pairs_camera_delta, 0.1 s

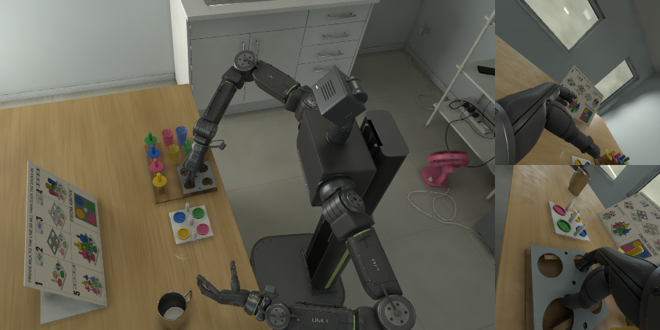R -201 46 1545, -8 64 77, -46 66 -60, 45, tips 13 11 104, 19 68 105, 6 70 105, -8 34 55, -18 33 49. L -85 292 1089, -46 -71 53, 88 -31 35, 81, tips 13 10 103, 18 -89 104, 3 -90 105, -11 -90 102, -24 -88 86. Base. Camera 1260, 8 -63 -77

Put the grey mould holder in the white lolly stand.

R: position x=+0 y=+0 z=+0 grip=-17 thumb thumb_x=+1 thumb_y=+23 thumb_z=-4 index index_x=-1 index_y=-13 index_z=-1 middle middle_x=-1 middle_y=-13 middle_z=-2 ring ring_x=+0 ring_y=+0 ring_z=-2 little little_x=+1 little_y=+0 little_z=-2 | base forward=+0 left=+0 turn_left=+0.0
